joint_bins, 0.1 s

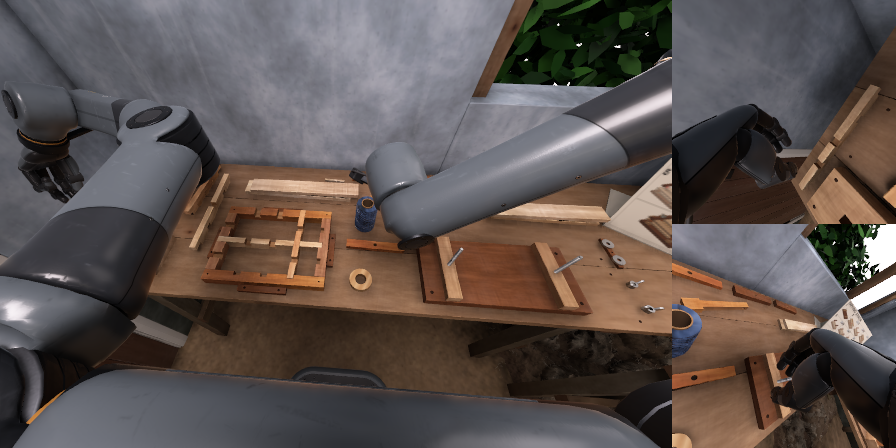R joints 119 57 -118 140 84 -88 145, 424 -152 162, -15 -14 -98, 65 -76 1, 26, tips 17 26 123, 25 68 124, 6 68 125, -13 40 67. L joints 87 15 115 65 -119 -58 18, 470 649 157, -37 -5 -93, -18 -98 12, 25, tips 17 -26 123, 25 -68 125, 6 -68 125, -13 -40 67. Torso joints 637. Base. Head 4 54. Camera 123 5 582, 59 4 -81, 7 -100 0

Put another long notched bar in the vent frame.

128 129 128 128 127 128 128 69 128 128 128 128 128 128 128 128 128 128 128 128 117 126 127 118 119 125 156 68 128 128 128 128 128 128 128 128 128 128 128 128 128 128 128 128 128 128
